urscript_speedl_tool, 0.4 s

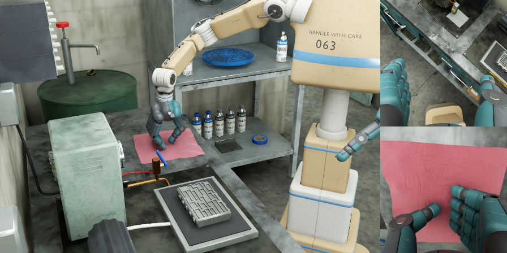R -112 812 1555, -1 100 -1, -96 -1 -28, 19, tips 0 -20 176, 43 25 182, 14 25 182, -14 25 182, -43 25 182. L 479 589 948, -41 82 -40, -87 -21 45, 156, tips 0 97 180, 43 -93 183, 14 -93 183, -14 -93 183, -43 -93 183. Camera 837, -1 44 90, 100 2 0

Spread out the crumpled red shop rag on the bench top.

speedl(in_tool([0.001, -0.003, 0.002, -0.01, 0.01, 0.00]), a=5) # right
rq_move(206) # right
set_thumb([0.000, -0.032, 0.012]) # right
set_index([0.000, 0.013, 0.005]) # right
set_middle([0.000, 0.009, 0.006]) # right
set_ring([0.000, 0.009, 0.006]) # right
set_little([0.000, 0.013, 0.005]) # right
speedl(in_tool([-0.001, -0.001, -0.001, 0.00, 0.00, 0.00]), a=5) # left
rq_move(0) # left
set_thumb([0.000, 0.000, 0.000]) # left
set_index([0.000, 0.000, 0.000]) # left
set_middle([0.000, 0.000, 0.000]) # left
set_ring([0.000, 0.000, 0.000]) # left
set_little([0.000, 0.000, 0.000]) # left
